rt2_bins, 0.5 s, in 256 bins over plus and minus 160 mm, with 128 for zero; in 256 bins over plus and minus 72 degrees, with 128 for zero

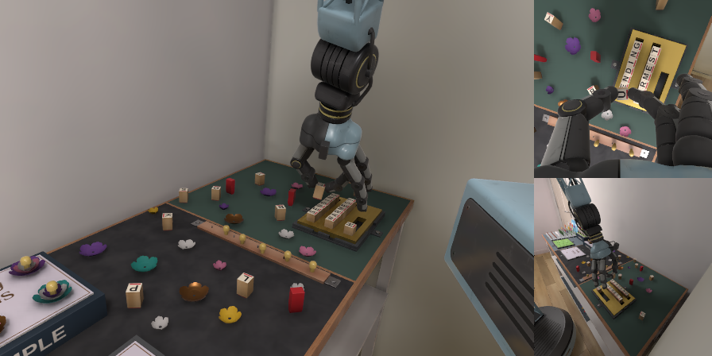R 613 303 109, 39 0 -92, -22 -97 -9, 14, tips 0 -20 175, 30 96 176, 0 17 177, -30 95 176. Base. Camera -102 374 394, 93 6 -37, 9 -99 6

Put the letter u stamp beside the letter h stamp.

0 106 69 113 130 128 95 255 128 128 128 128 128 128 128 128 128 128 128 128 128 128 128
